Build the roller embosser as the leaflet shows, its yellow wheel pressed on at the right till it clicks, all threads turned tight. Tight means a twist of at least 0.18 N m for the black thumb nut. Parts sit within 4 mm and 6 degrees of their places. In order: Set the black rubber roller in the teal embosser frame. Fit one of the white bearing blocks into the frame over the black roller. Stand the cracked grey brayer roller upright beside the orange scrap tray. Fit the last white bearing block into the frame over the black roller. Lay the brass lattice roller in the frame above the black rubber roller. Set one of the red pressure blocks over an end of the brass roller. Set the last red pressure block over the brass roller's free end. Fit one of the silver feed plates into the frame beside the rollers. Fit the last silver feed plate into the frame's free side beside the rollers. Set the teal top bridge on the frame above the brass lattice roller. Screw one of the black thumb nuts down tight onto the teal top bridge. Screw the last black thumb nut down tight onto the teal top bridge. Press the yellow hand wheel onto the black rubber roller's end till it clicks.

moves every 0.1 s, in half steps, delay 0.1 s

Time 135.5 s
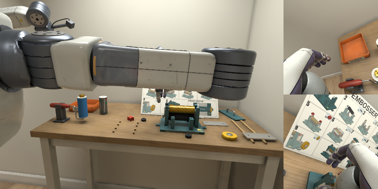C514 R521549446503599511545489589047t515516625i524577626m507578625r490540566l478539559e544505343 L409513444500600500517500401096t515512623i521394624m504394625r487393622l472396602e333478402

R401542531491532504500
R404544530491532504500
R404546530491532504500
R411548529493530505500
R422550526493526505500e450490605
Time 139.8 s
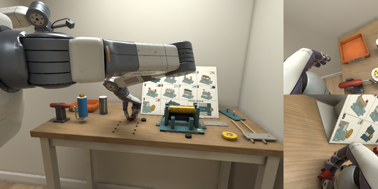C514 R490576455499600500573500568016t516530624i523562625m506560626r490540562l479540556e531503386 L409513444500600500517500401096t515512623i521394624m504394625r487393622l472396602e333478402

R525454491499516497500t502522492r500500497l501501498
R549448481497530494500
R568442475496542491500r500501497l500501498
R575442475494546490500
R578440474494548490500e506484485
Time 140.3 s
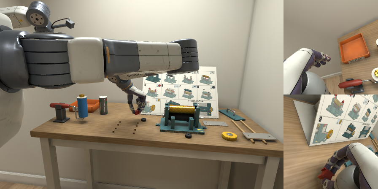C514 R499565452504600498585498552016t516531624i523562625m505560626r490540558l479541553e534501382 L409513444500600500517500401096t515512623i521394624m504394625r487393622l472396602e333478402

R578440474492548489500t501521493r500501499l500501498
R580438473492548489500
R580440475491546491500
R574450476490544493500r499501499e501476494
R563464480490538493500e496456498
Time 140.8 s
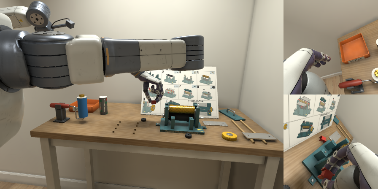C514 R520549445509599490599492513016t515531624i523562625m505560626r490542557l478542551e536498378 L409513444500600500517500401096t515512623i521394624m504394625r487393622l472396602e332478402

R555476482492532493500e494448499
R542496486496524495500e496468500
R522520494497514496500
R509528496
R503516499
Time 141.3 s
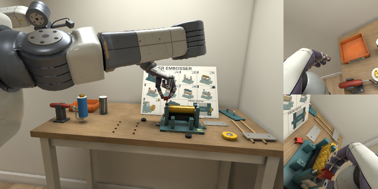C514 R532547440510598481598488487016t515531624i523562625m505560626r490542556l478542551e535490378 L409513444500600500517500401096t515512623i521394624m504394625r487393622l472396602e333478402

hold
hold
hold
R500508500500492500500
R499514497500486500500
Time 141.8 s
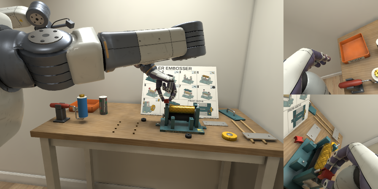C514 R532548440510598481598488488016t515531624i523562625m505560626r490542556l478542551e535490377 L409513444500600500517500401096t515512623i521394624m504394625r487393622l472396602e333478402

R500514496
R501508498500496500500
R504506502
R505502503t500521492i498489496m500489495r500501500
R505502503
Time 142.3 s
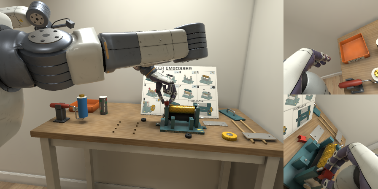C514 R533550440511598482599488494016t515530624i523562625m505560626r490542556l478542551e536491376 L409513444500600500517500401096t515512623i521394624m504394625r487393622l472396602e332478402

R504502505
R501504503504500502500
R500504500507500504500
R500506496512498507500
R501508494516498509500
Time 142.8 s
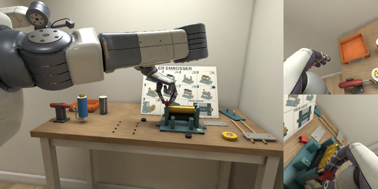C514 R533551441510598484599489494016t513530624i523561625m506561626r490543556l478542550e536492375 L409513444500600500517500401096t515512623i521394624m504394625r487393622l472396602e333478402

R501508494518500509500
R501510494516500509500
R500510496511500506500t503520494m500487495
hold
hold
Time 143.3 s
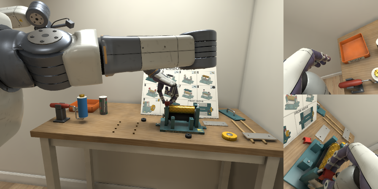C514 R533551440503600498600497493016t514531624i523562625m506561625r490543556l478542550e540496367 L409513444500600500517500401096t515512623i521394624m504394625r487393622l472396602e332478402

R500502500498500499500
R500496500495500497500
R498492504489500494500
R495490504482500491500
R493490505481500490500
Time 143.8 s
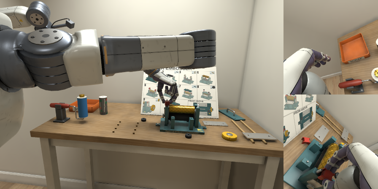C514 R533550440505600494600494494016t514530624i523561625m507561626r490543556l478542550e539495369 L409513444500600500517500401096t515512623i521394624m504394625r487393622l472396602e333478402

R494492503482500491500t503522493i499490497m499489495
R497494501488500493500
hold
hold
hold
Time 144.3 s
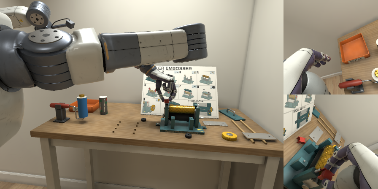C514 R532548440512598481599487495016t515530624i523561625m506561626r490543556l478542550e536491376 L409513444500600500517500401096t515512623i521394624m504394625r487393622l472396602e333478402

hold
R500506500501506498500
R500512500499512497500
R500514500499510497500
R499510502
R504506502
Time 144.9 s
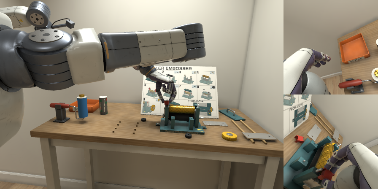C514 R532550440512597480598485489016t515530624i523561625m506561626r490543556l478542550e535491378 L409513444500600500517500401096t515512623i521394624m504394625r487393622l472396602e333478402

R506502501
R505500503
R503500504
R503502504504500502500
R502504501507500504500
